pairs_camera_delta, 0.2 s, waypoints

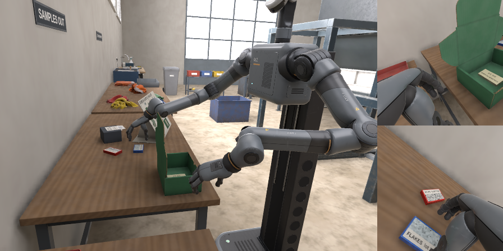R -293 74 1378, -4 95 30, -99 0 -14, 77, tips 17 0 124, 28 94 125, 6 94 125, -17 94 121. L 64 203 827, -6 74 67, 100 2 7, 60, tips 16 -9 123, 27 -84 125, 6 -85 125, -16 -85 121. Base. Camera 563, 4 -95 -30

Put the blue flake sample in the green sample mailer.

R: position x=-1 y=+54 z=+2 grip=-8 thumb thumb_x=+0 thumb_y=+3 thumb_z=+0 index index_x=+0 index_y=-5 index_z=+0 middle middle_x=+0 middle_y=-5 middle_z=+0 ring ring_x=+0 ring_y=-6 ring_z=+0 | L: position x=+0 y=+0 z=-1 grip=-1 thumb thumb_x=+0 thumb_y=+0 thumb_z=+0 index index_x=+0 index_y=+0 index_z=+0 middle middle_x=+0 middle_y=+0 middle_z=+0 ring ring_x=+0 ring_y=+1 ring_z=+0 | base forward=+0 left=+0 turn_left=+0.0
